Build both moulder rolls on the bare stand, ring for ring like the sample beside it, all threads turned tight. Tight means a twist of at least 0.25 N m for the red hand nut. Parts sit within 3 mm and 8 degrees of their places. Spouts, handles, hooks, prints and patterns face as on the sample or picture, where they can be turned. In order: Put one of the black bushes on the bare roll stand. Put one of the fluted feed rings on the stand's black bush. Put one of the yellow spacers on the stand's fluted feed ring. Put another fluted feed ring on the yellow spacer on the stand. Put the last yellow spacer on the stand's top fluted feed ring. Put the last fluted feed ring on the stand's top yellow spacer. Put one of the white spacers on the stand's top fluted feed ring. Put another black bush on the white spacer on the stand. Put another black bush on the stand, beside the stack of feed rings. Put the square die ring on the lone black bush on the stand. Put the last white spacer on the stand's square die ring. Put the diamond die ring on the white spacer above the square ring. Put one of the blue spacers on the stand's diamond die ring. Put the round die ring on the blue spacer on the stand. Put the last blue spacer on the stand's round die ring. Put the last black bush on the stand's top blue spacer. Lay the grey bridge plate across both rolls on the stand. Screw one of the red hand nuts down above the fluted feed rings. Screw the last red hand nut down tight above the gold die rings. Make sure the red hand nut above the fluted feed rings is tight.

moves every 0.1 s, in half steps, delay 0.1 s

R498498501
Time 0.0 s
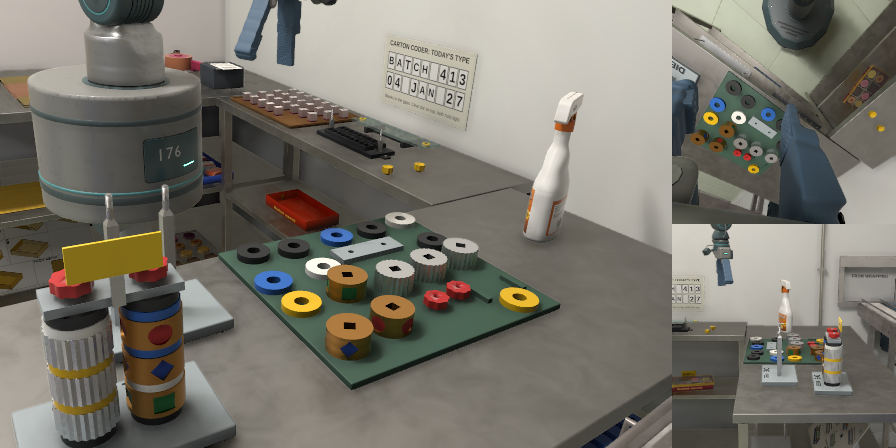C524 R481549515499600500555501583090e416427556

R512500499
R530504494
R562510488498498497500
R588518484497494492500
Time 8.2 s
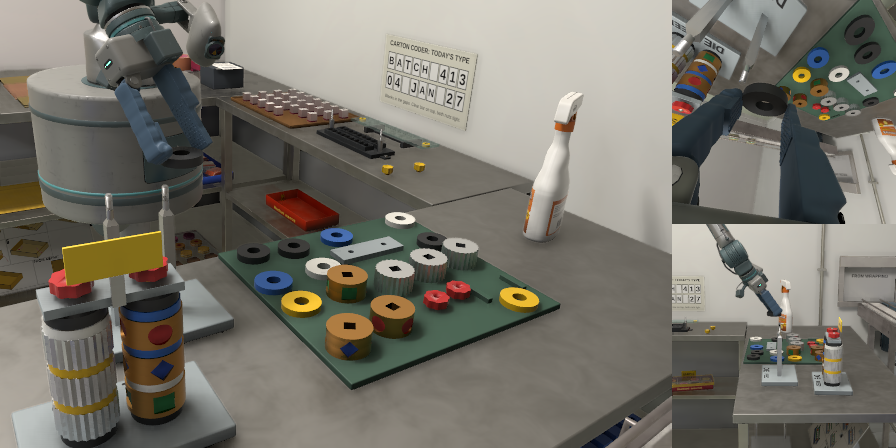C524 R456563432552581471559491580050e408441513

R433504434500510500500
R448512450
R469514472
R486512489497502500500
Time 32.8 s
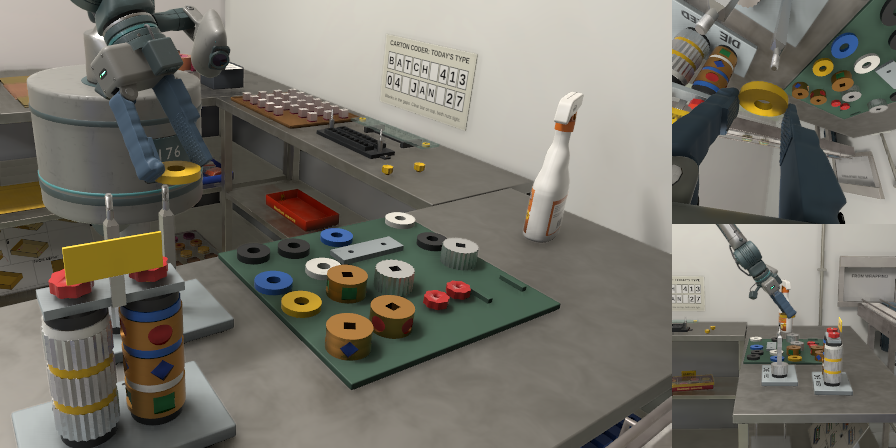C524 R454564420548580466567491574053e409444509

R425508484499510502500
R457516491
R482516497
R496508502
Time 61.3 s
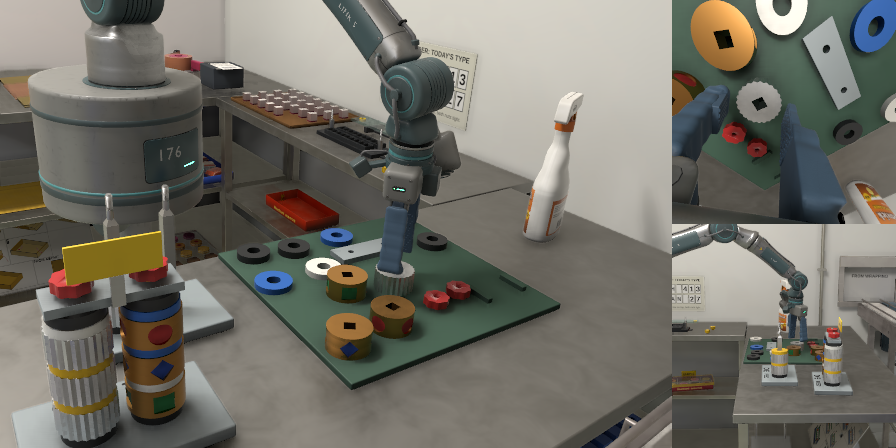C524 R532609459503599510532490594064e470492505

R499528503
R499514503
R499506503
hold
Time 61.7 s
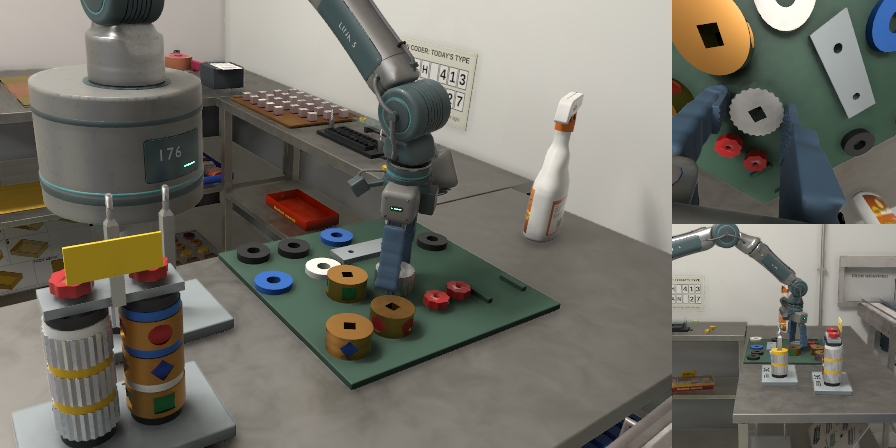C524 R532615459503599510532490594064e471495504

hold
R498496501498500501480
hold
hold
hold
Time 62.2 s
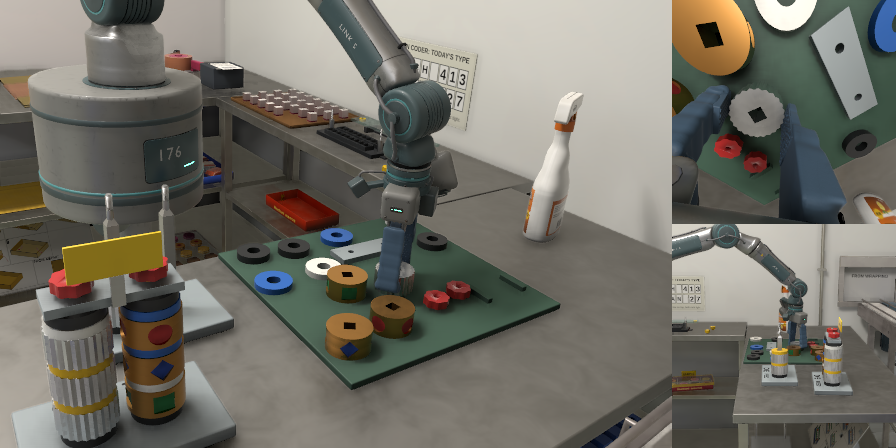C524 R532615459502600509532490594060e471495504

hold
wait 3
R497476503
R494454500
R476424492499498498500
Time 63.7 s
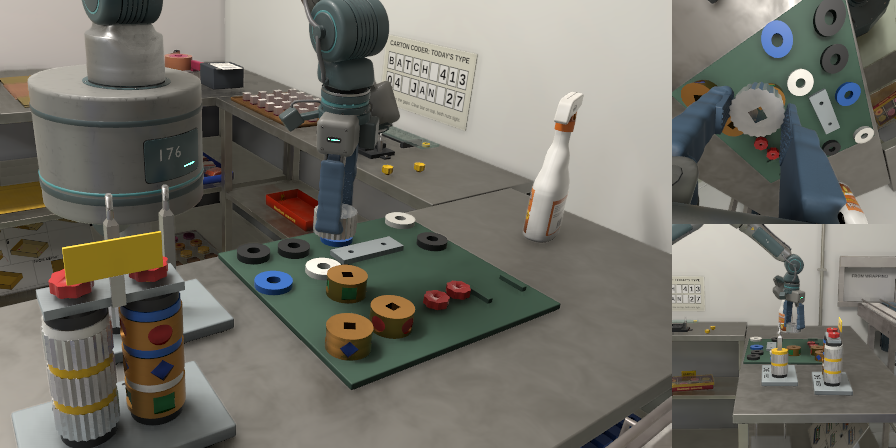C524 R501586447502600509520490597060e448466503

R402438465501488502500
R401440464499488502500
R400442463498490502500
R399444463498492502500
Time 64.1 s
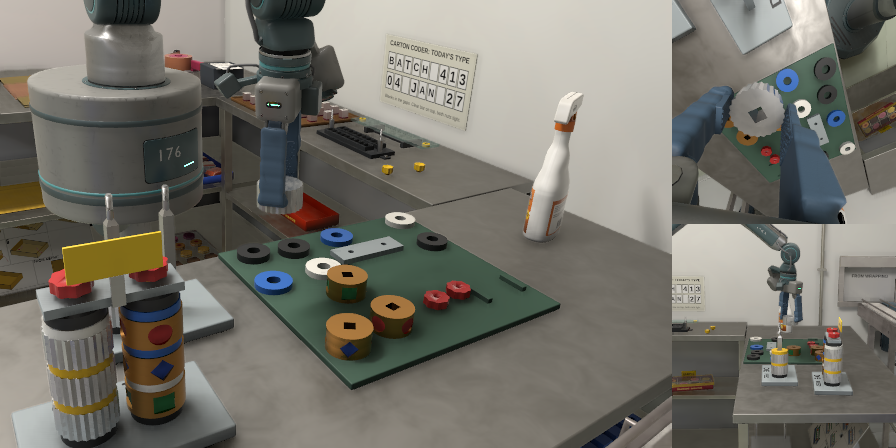C524 R482574440501600510513490599060e437458502

R398448461500494502500
R394452461
R393458460
R393468460
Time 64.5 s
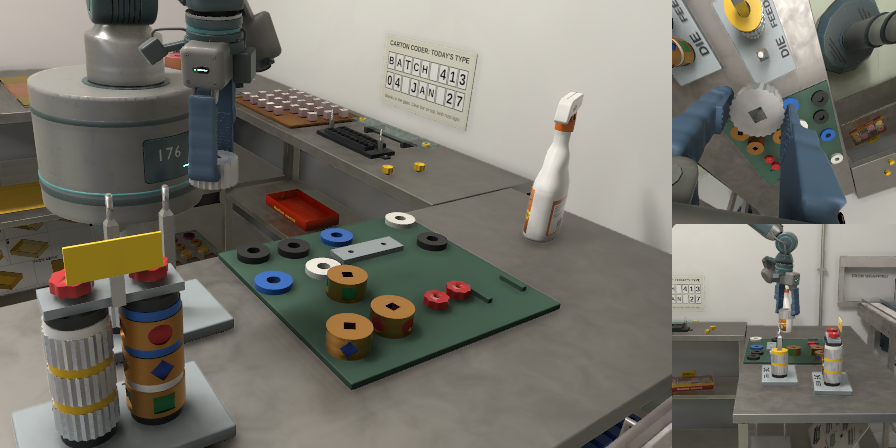C524 R458564430501599510510490599060e425454501

R395478462498498500500
R408494466
R425506475
R456514486
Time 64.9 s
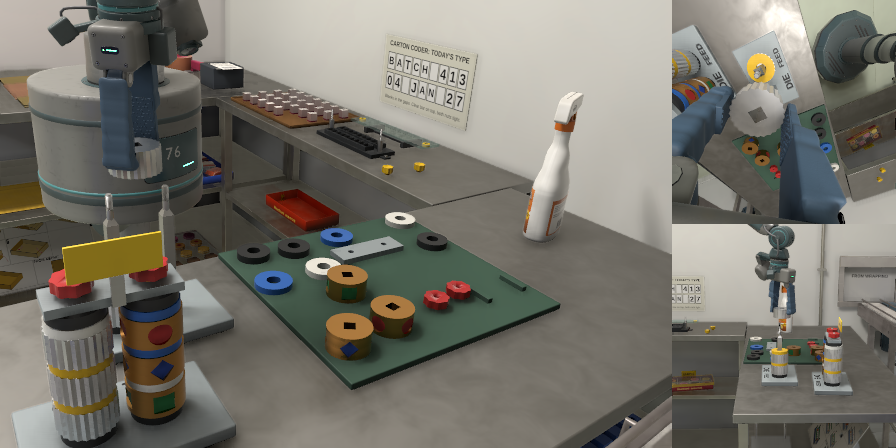C524 R441562424501599510509490599060e417454498

R481514495
hold
hold
hold
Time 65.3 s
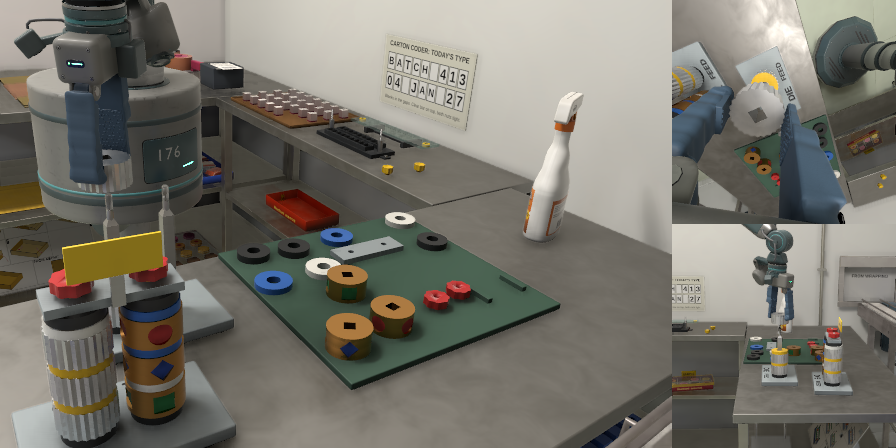C524 R437565422500599510509490599060e416455497

R499496504
hold
R501506504
R501524504498502500500
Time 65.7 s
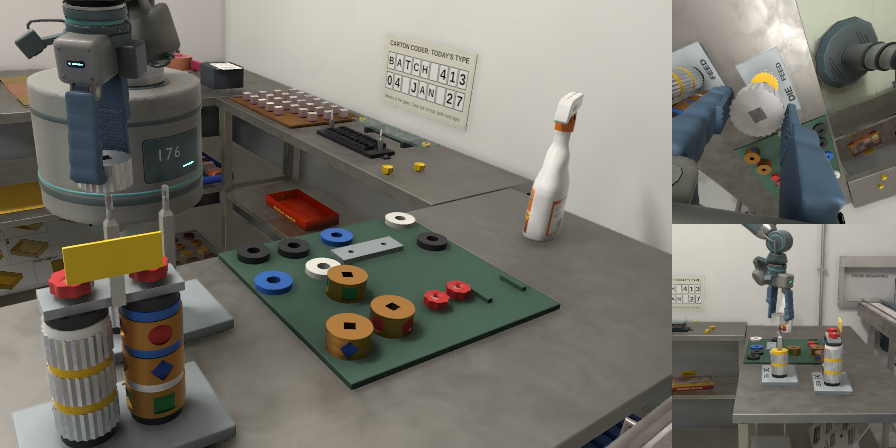C524 R437565422500599510509490599060e416455497

R501540504
R500546502
R500548502
R500554502
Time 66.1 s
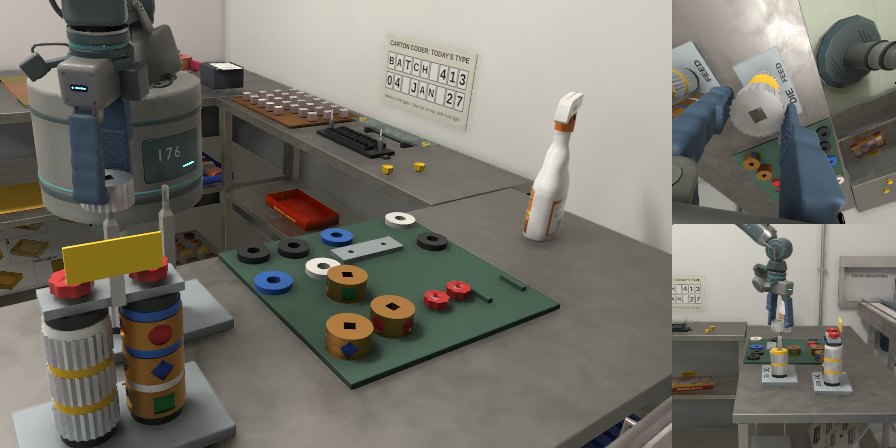C524 R437574422500600510509490599060e417459494

R501556504
R499552504
R498542502
R498528502
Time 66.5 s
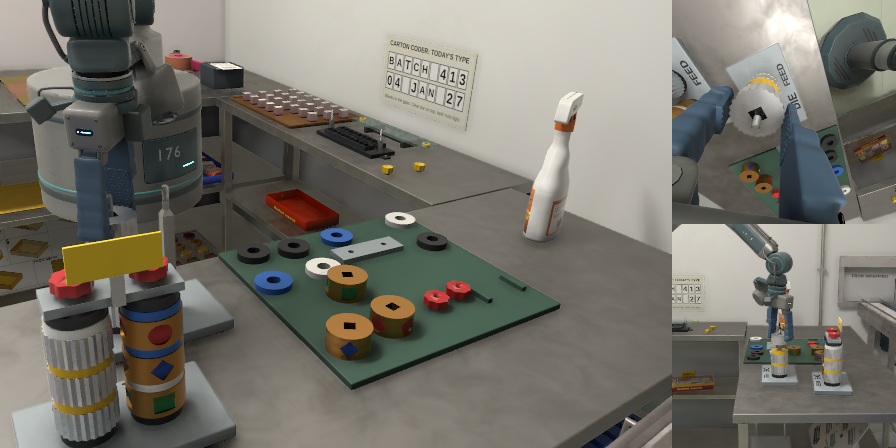C524 R437586422500600510509490599060e418464490

R498516502
hold
R500500502500500500510
R500500502500500500504
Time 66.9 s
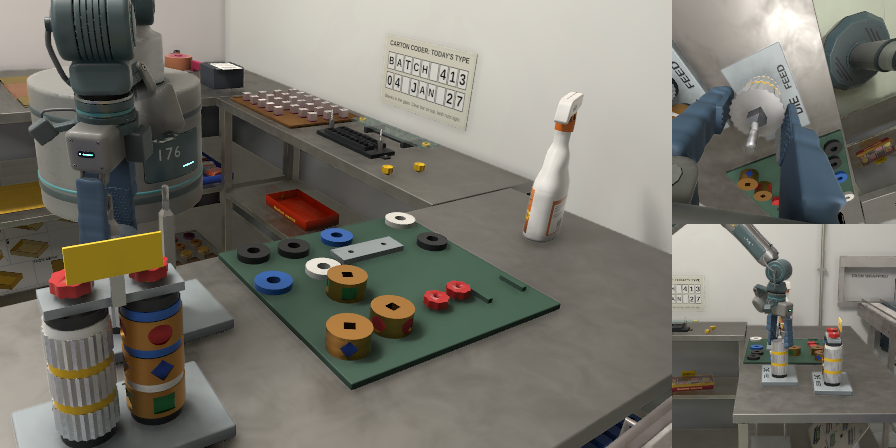C524 R437589422500600510509490599060e418465489

hold
hold
hold
hold
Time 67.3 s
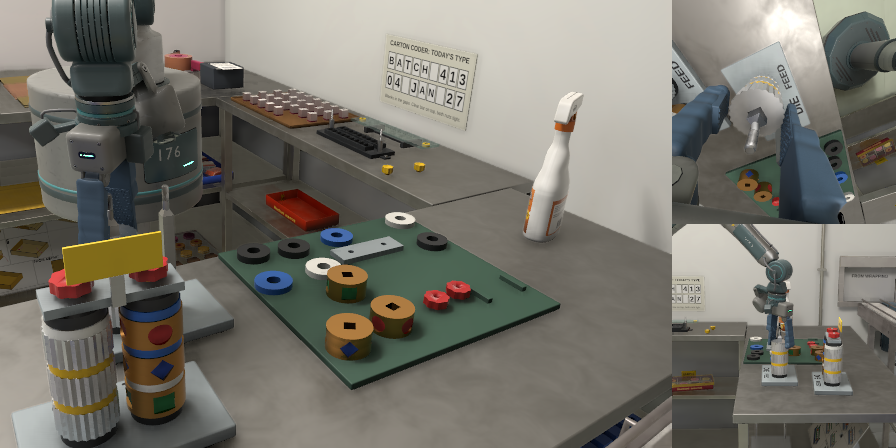C524 R437589422500600510509490599064e418465488

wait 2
R499496506
R499490508
R499472506
R501448504
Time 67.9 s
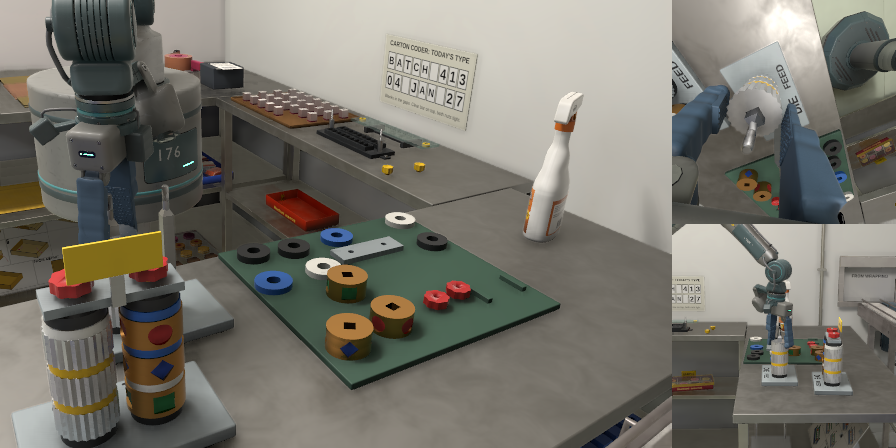C524 R437586423500600510509490599064e418464489

R501418504
R503396508
R517392518
R533406536500500500496
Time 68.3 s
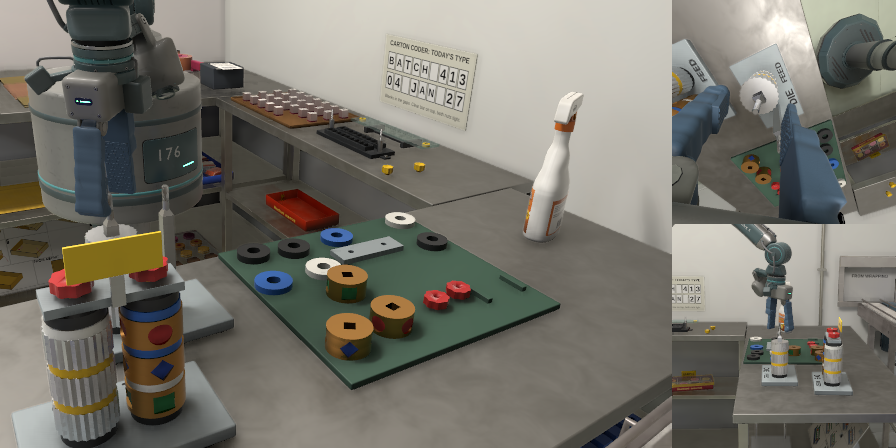C524 R438570424500600509509491599064e417455497

R555444557502498500500
R571478573
R580512582
R582528583
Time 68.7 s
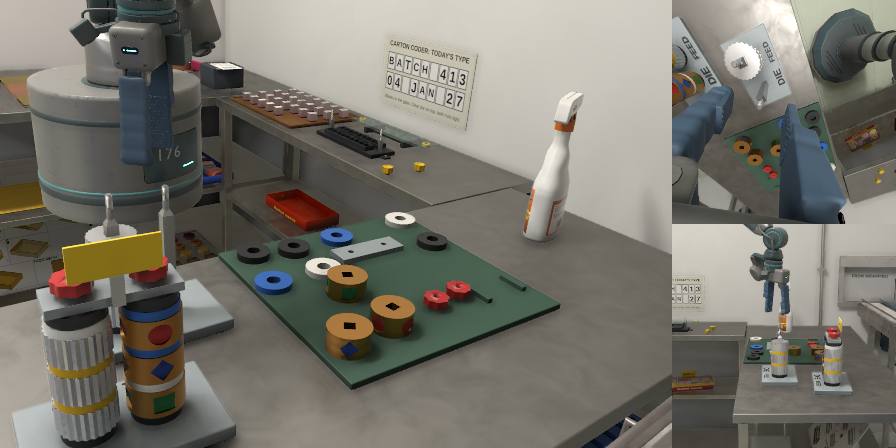C524 R454564439500600510509490599060e422449506

R580536584
R580536584
R582536583
R582536583500498498500
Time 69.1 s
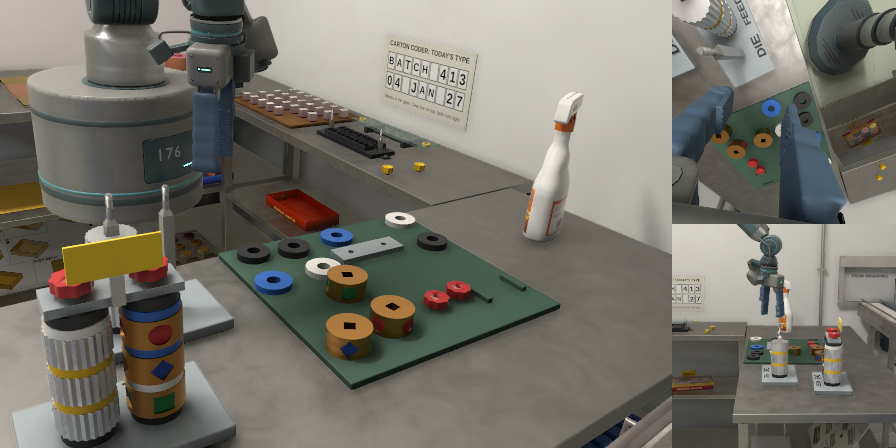C524 R468571453500600510509490599060e430448511

R582536581
R580536582
R581536582
R581536582
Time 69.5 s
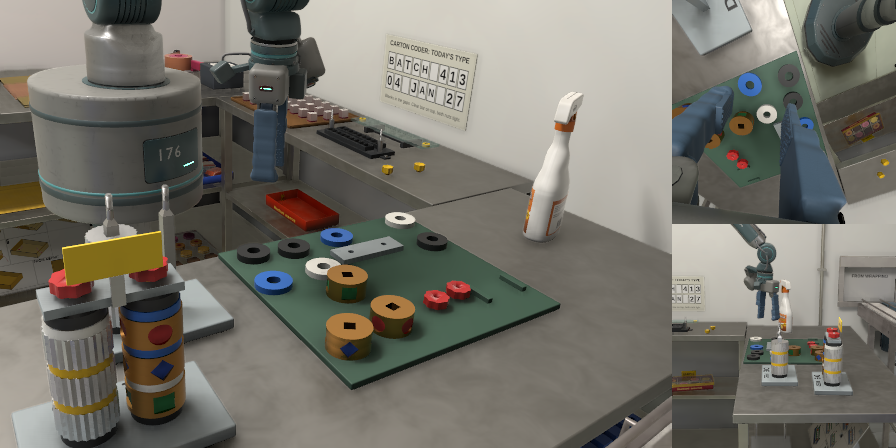C524 R485579469500600509508491599060e440449516

R581536582502498498500
R581536582
R581536583
R583536583
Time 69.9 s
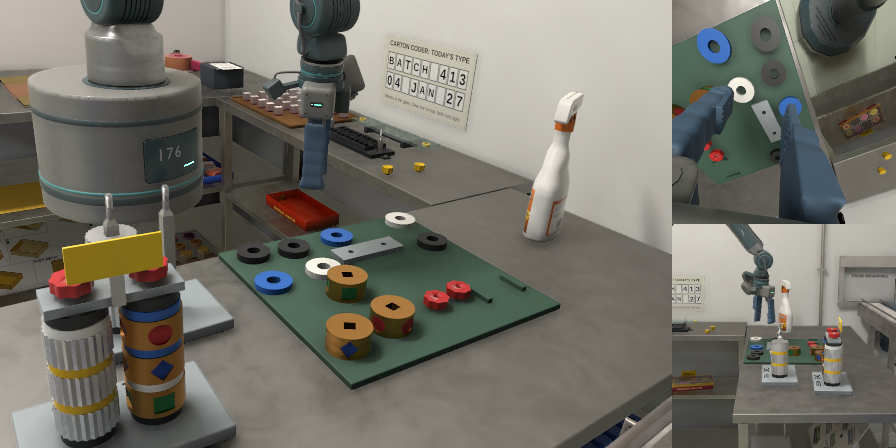C524 R504588487500600510507490599060e451453521

R580536581
R580536581
R580536581
R580538581502498498500
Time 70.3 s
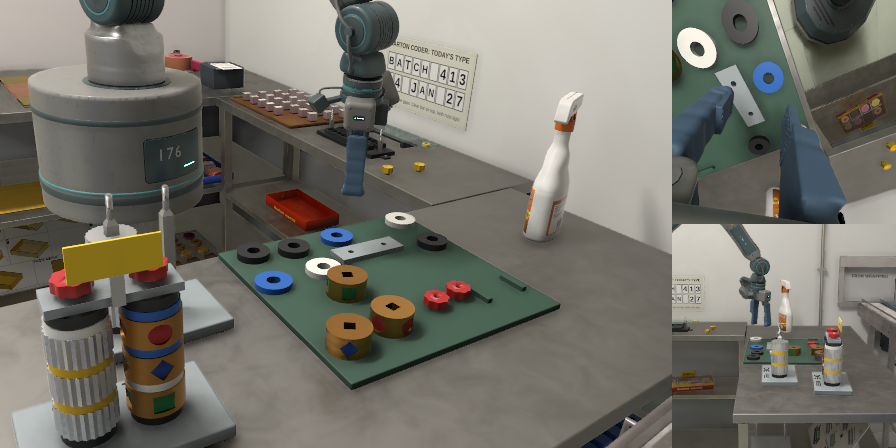C524 R518595501500600510507491599060e463460528

R578540581
R578540577
R568538569
R555534554
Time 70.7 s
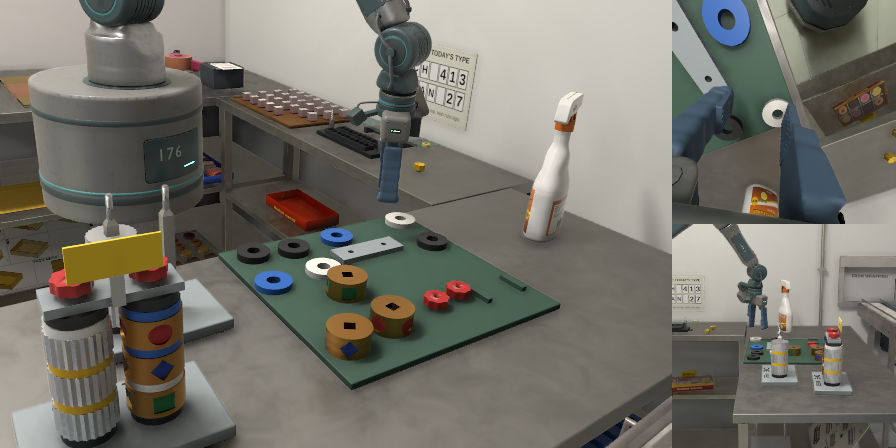C524 R534604516500600510506490599060e475468535

R534524534
R518514518
R503506506
hold
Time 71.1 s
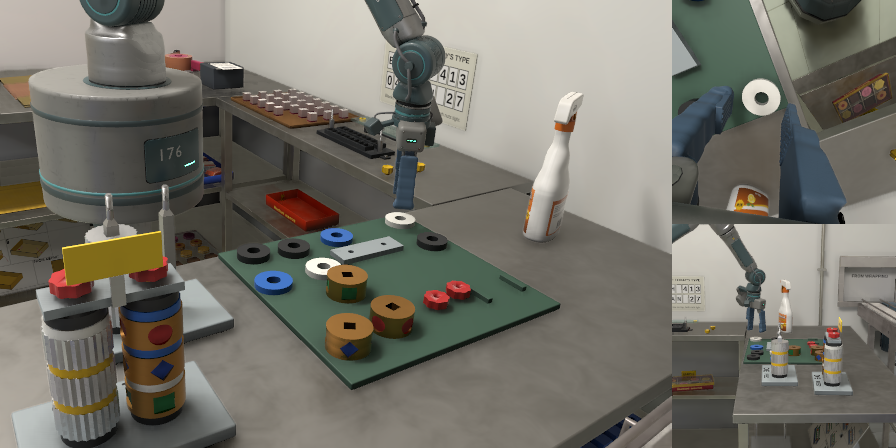C524 R539608521500599510506490599060e478473537

R498498498
R498498498500500500500
hold
R498496500
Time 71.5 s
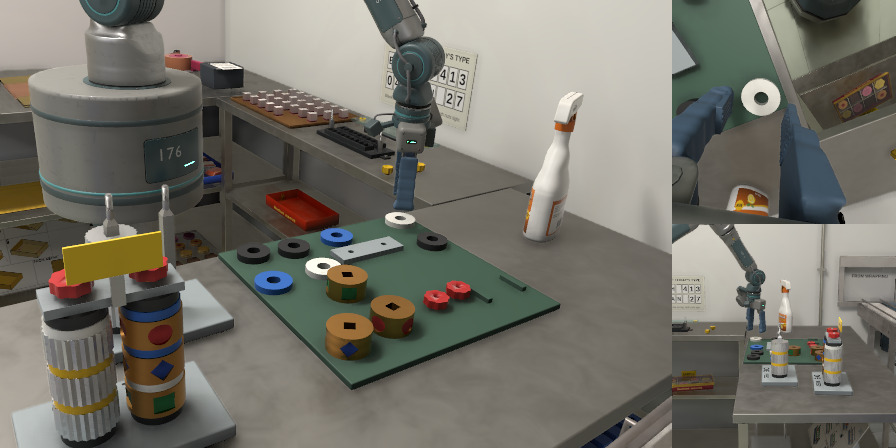C524 R539608521500599510506490599060e478473537

R498506500
R498526498
R498538498
R498536498
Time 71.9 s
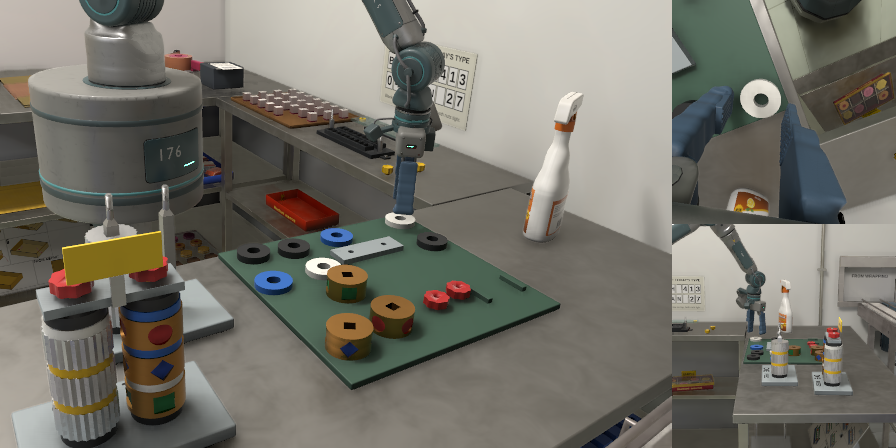C524 R539613521500599510506490599060e480476536

R498526500
R496524500
R498516500
R498508500
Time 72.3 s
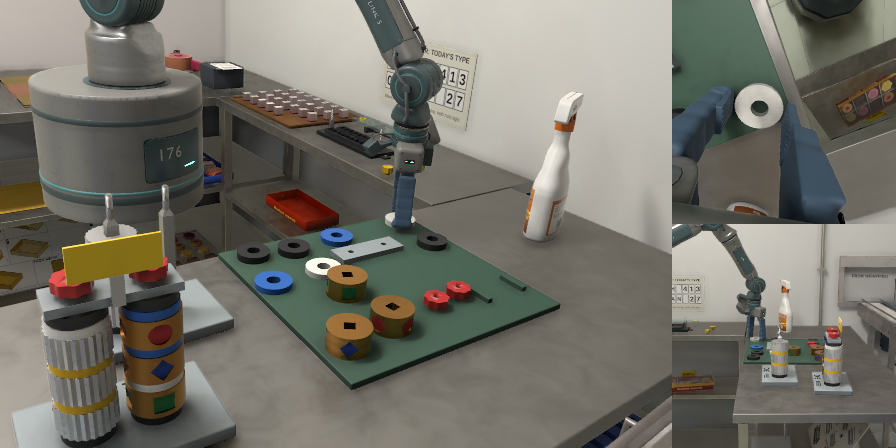C524 R539618521500599510506490599060e482480536

R498502500
hold
R496498500500500500481
hold
hold
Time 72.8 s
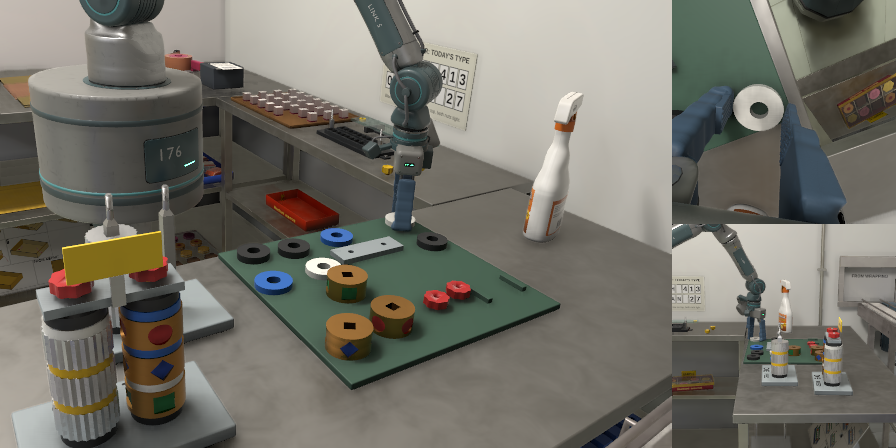C524 R539618521500600510506490599056e482480536

R498498500
hold
hold
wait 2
R498478500
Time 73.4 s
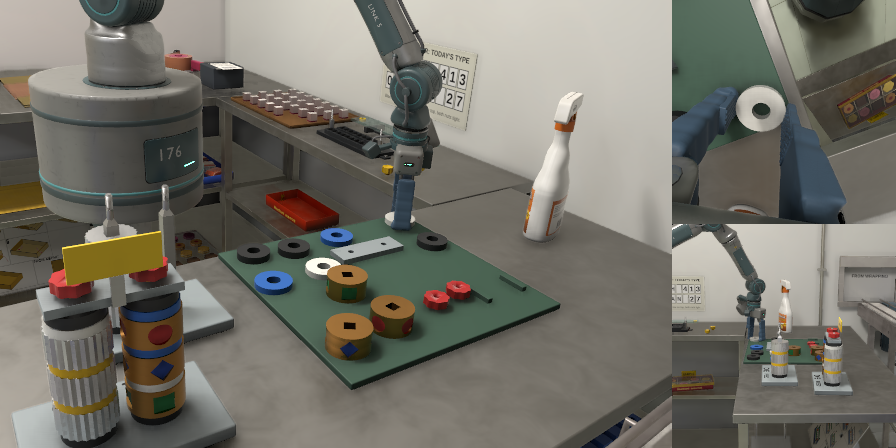C524 R539618521500600510506490599055e482480536

R494454497
R478430480
R459420462
R439426441
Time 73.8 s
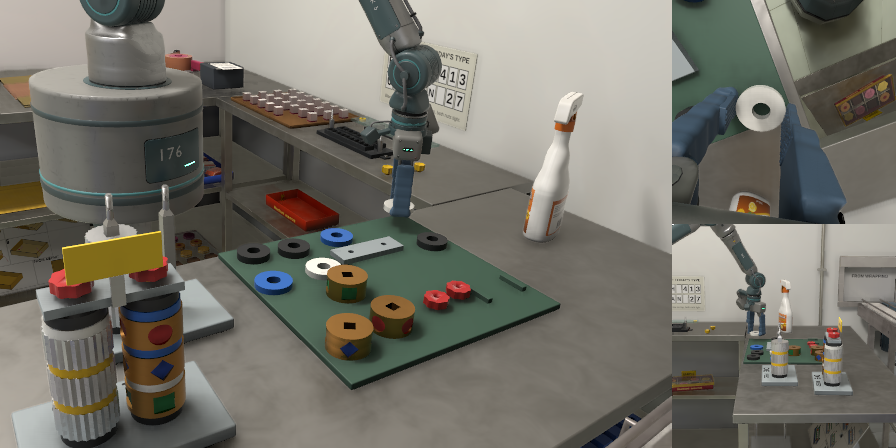C524 R535607517501599510506490599055e476471535

R425440428
R418452421
R418454421
R418452421
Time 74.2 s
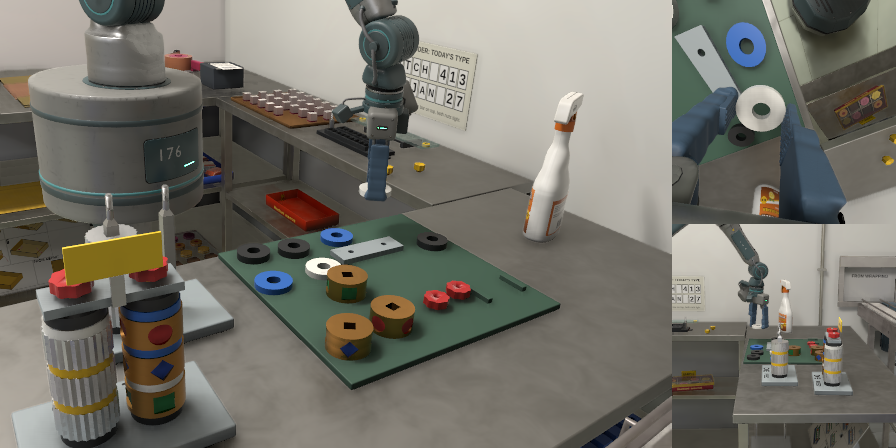C524 R520596502501599511506489599055e465461528

R418452421
R418452421
R418454421
R418452423
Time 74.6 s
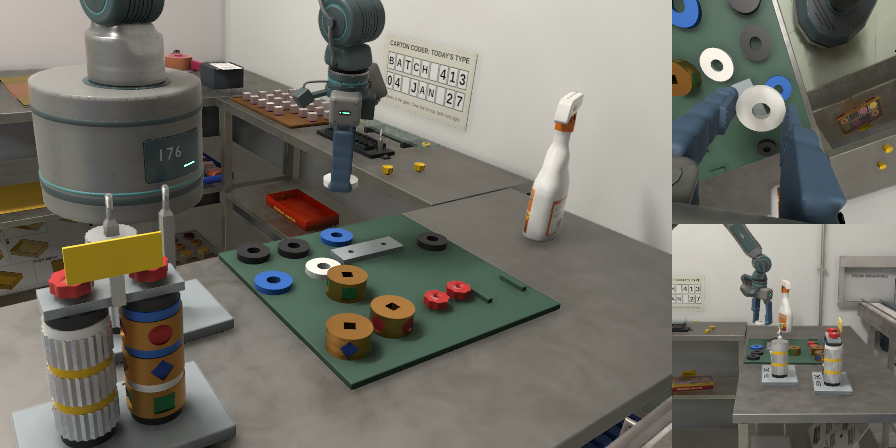C524 R504587487501599511506489599055e453454522

R418452423
R420452423
R420454421
R420454421
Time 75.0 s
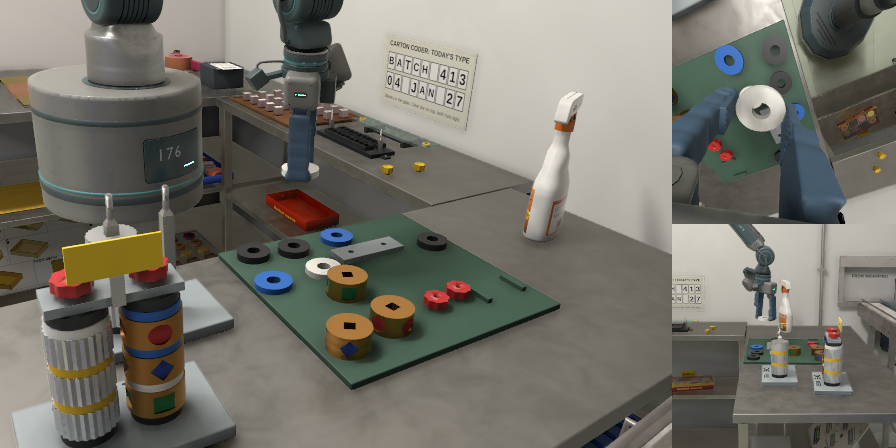C524 R488578471501599511506489599055e441449517

R418456421
R418460421
R418464421
R416470421
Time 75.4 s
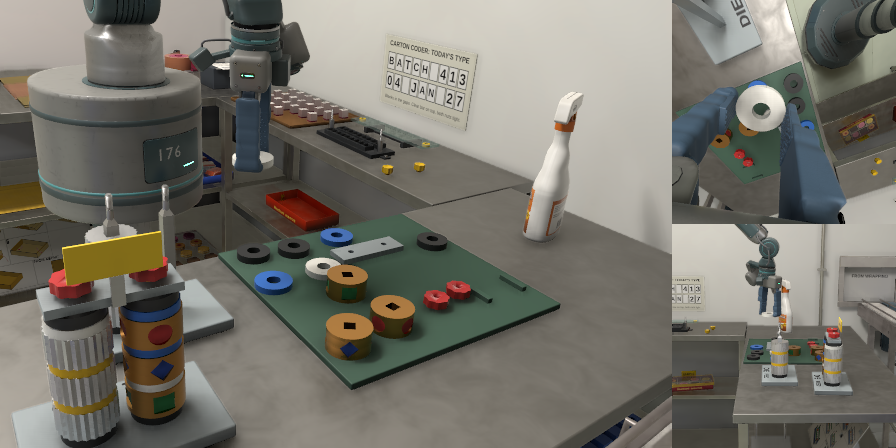C524 R471570455501599511506489599055e431448512

R416472420
R416476420
R414480420
R414488420
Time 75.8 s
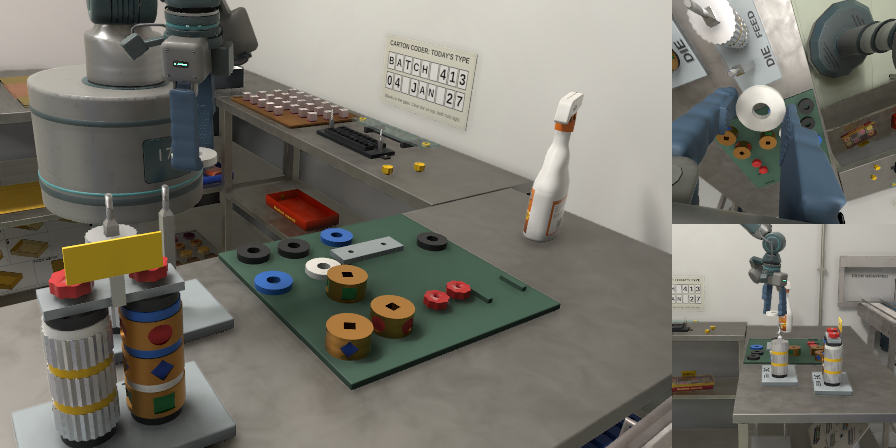C524 R454566438501599511506489599055e423450505

R416494420
R427502430
R441510445
R464516468
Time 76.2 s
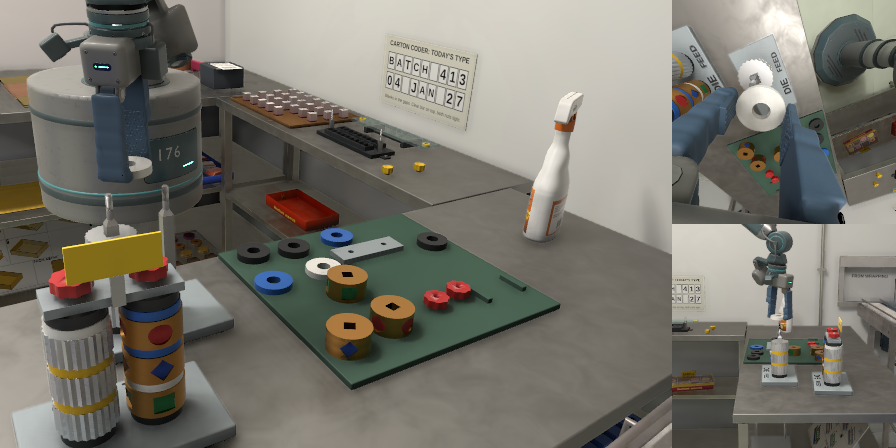C524 R439567423501599511506489599055e417456497

R484516488
R496508500
hold
R500496502498500500500
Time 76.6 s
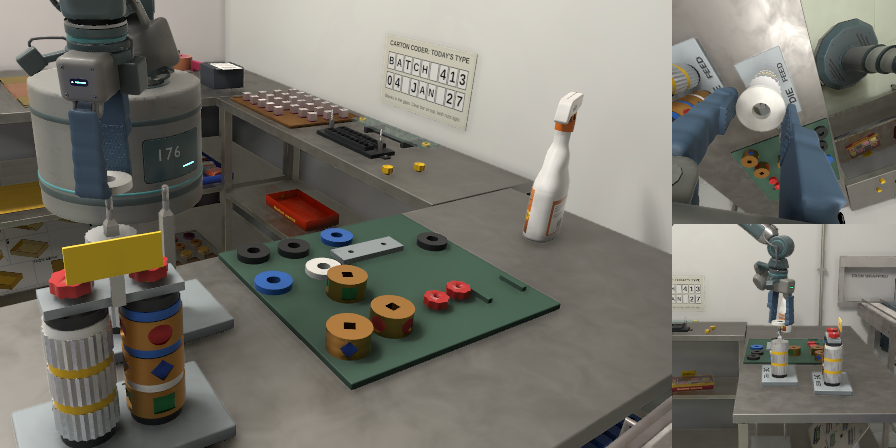C524 R437569422500599511506489599055e416457495

hold
hold
R500516504
R500538504
R498560504
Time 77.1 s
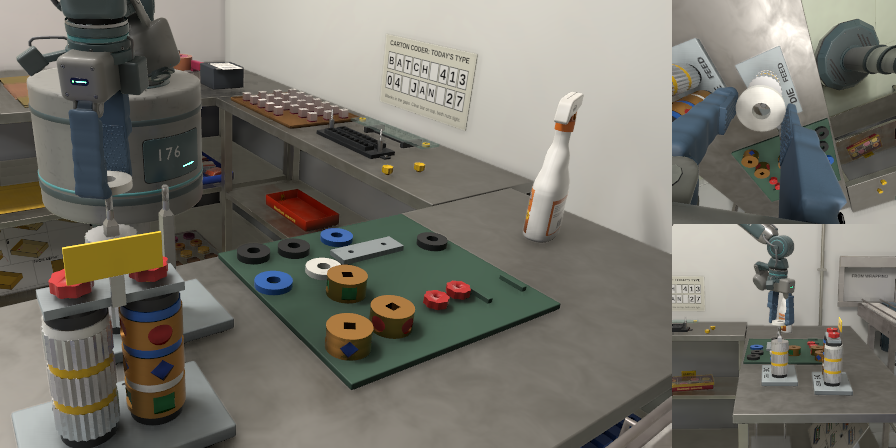C524 R437571421500599510506490599055e417459494

R498566502
R498552504
R500532504
R500512502
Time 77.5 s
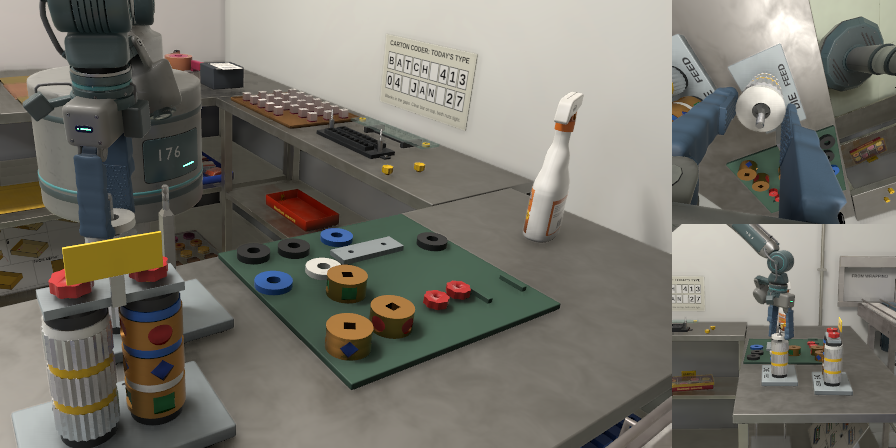C524 R437583422500599511506490599055e418463490

R500504502498500500510
R498500502500500500505
hold
hold
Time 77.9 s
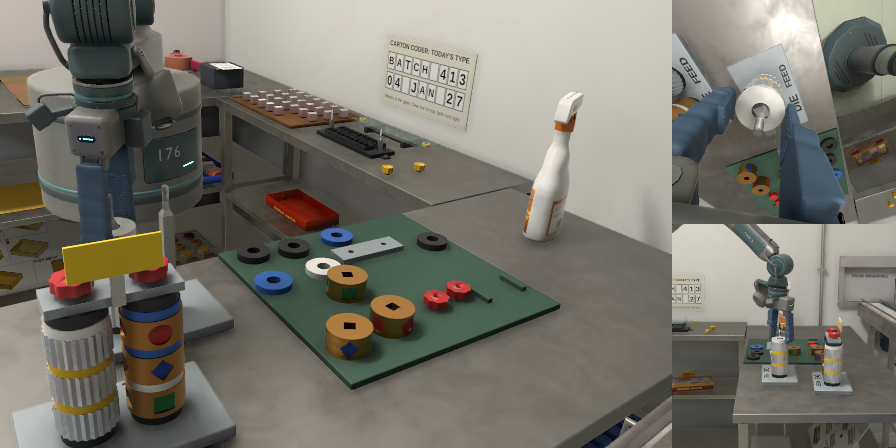C524 R437585422500599510506490599061e418464490

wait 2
R500496504
R501490506
R499474508
R499452506
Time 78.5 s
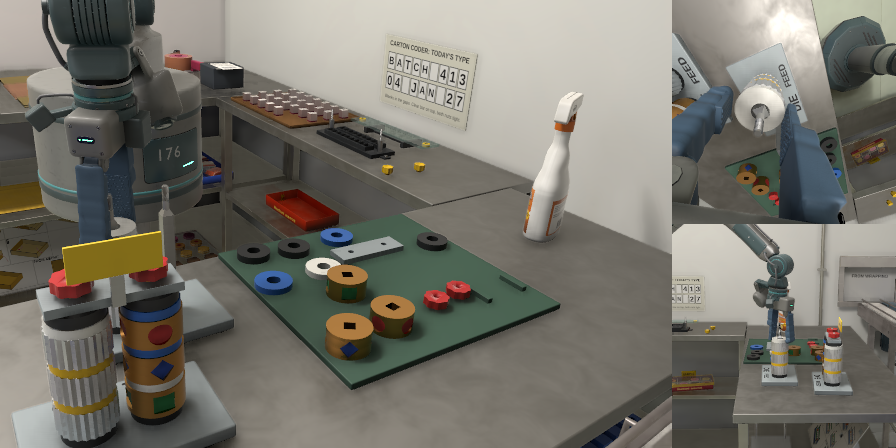C524 R437584422500599510506490599061e418463491

R501426506
R507412509
R521424526
R536452546500500500497
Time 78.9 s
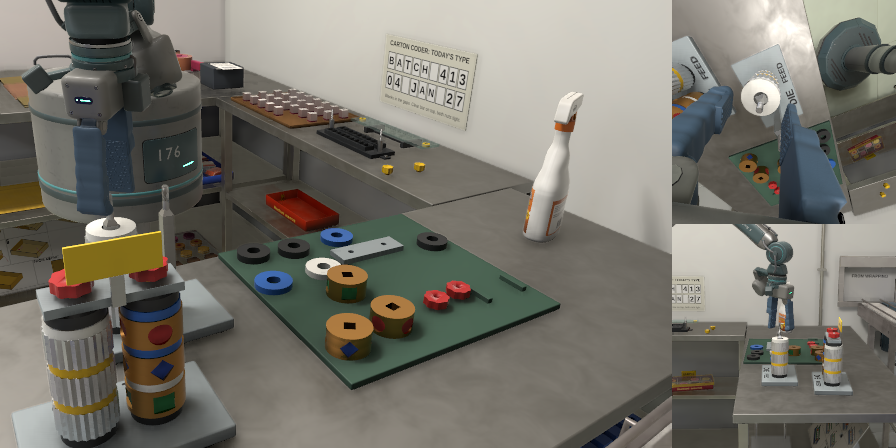C524 R438570423500600510506490599061e417455497

R554480568
R568498583
R575510590
R573516590
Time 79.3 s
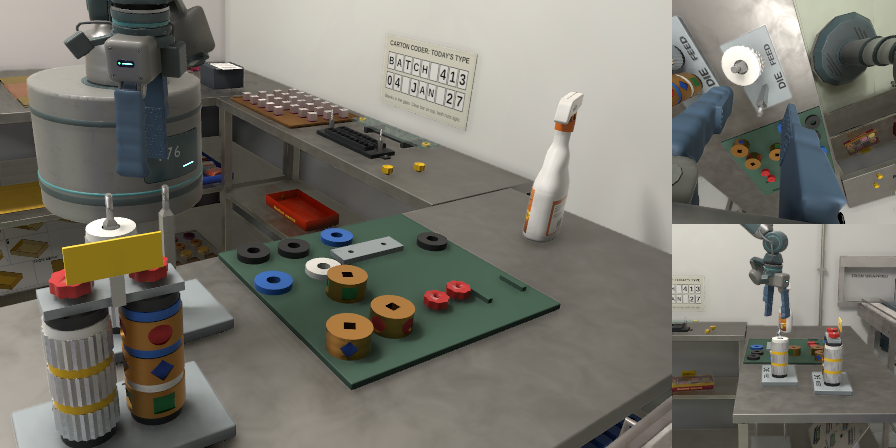C524 R450567436500600510506490599061e422449506

R570522589
R570526587
R570536585
R570542583
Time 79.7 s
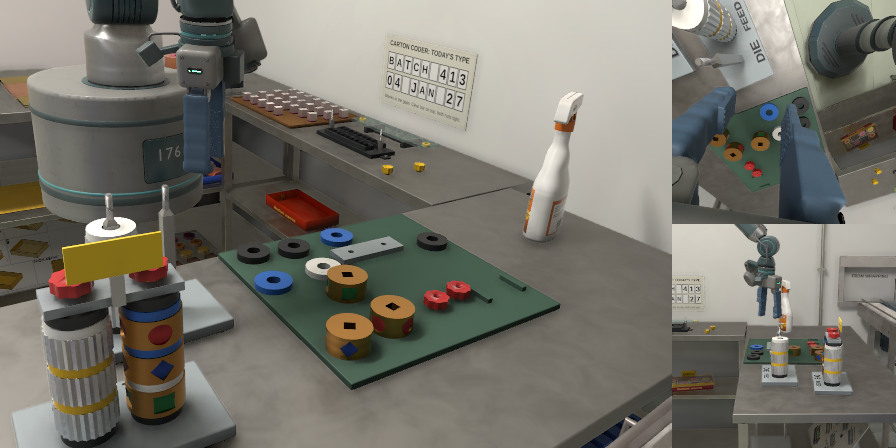C524 R464572453499600509506491599058e430447512

R565552581
R563558577
R559566574
R556570570
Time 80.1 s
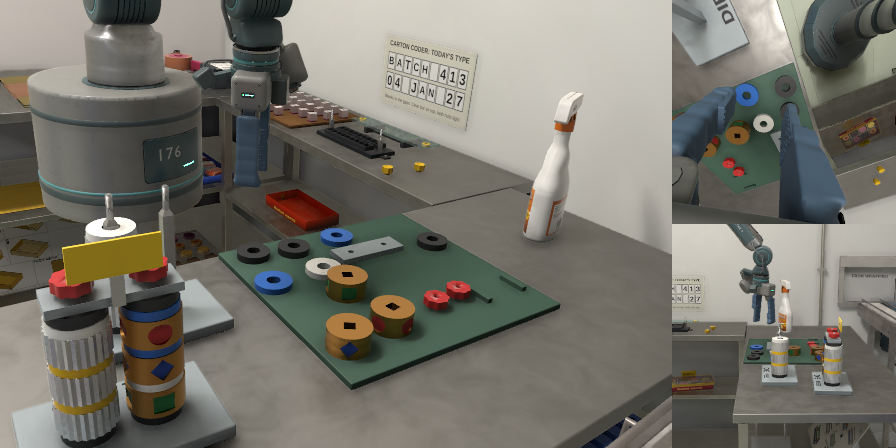C524 R478583469499600510506490599058e439450515

R552578565
R547580559
R535574544
R524562530
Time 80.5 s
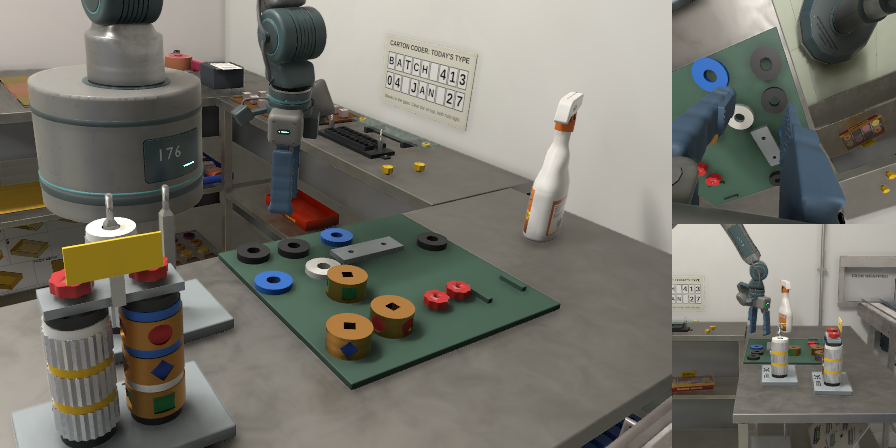C524 R488599481499600510506490599058e451458514

R510542515
R503524506
R498508502
hold
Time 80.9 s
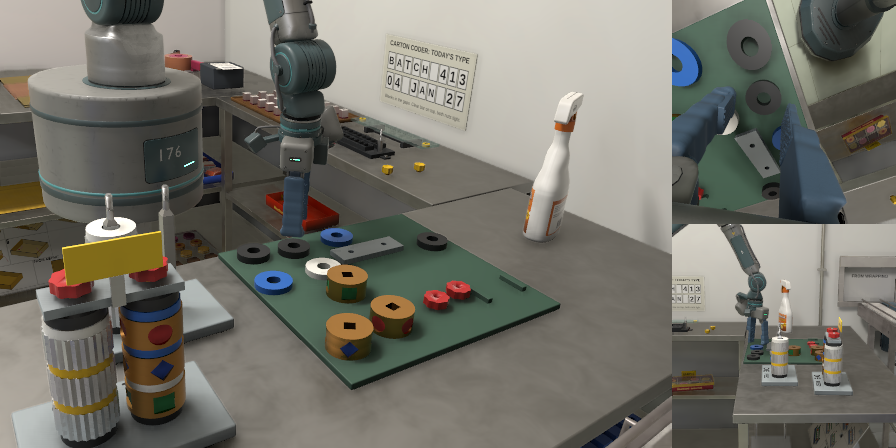C524 R490608484500600510506490599058e454462513

hold
hold
R500518500
R500536500
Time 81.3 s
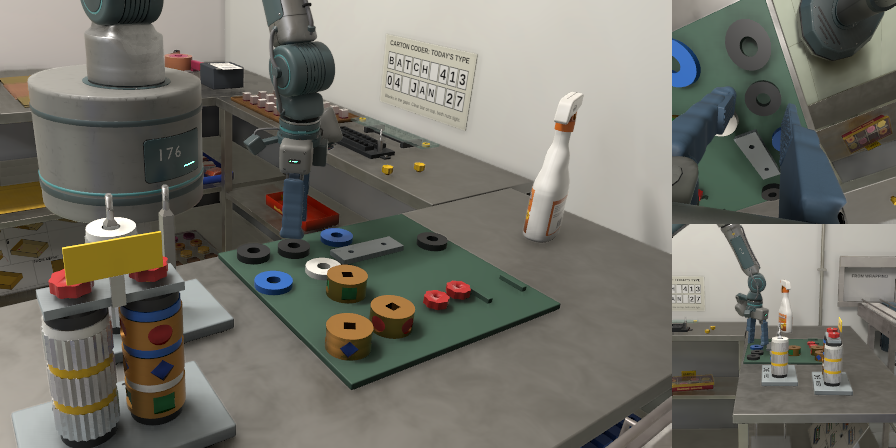C524 R490609484500600510506490599058e455463512

R498542502
R498530502
R498522502
R498518502
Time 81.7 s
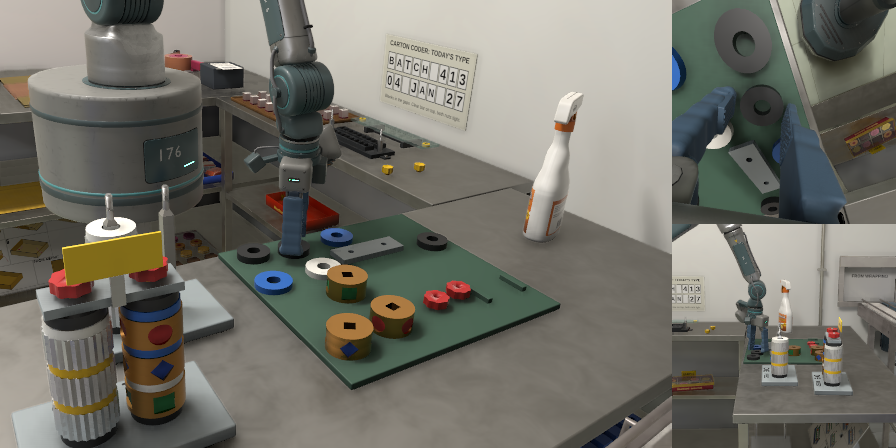C524 R490616484500599510506490599058e457468509

R498514502
hold
hold
hold
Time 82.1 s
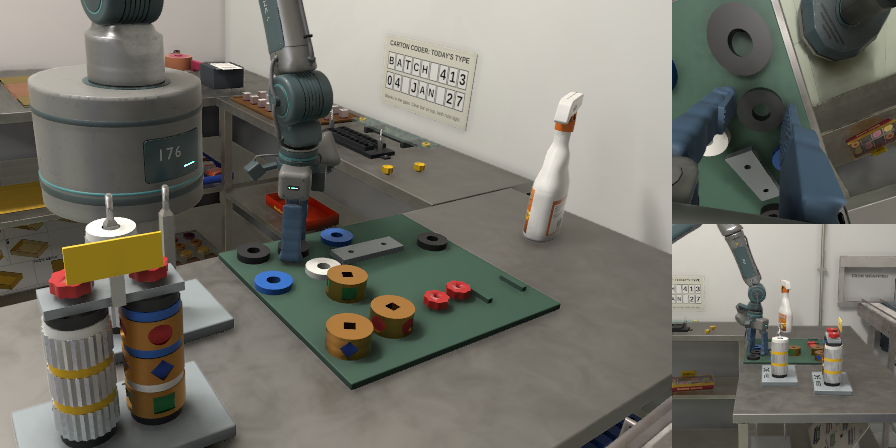C524 R490618484500599510506490599058e458469509

R500498502500498500481
hold
hold
hold
R498498502
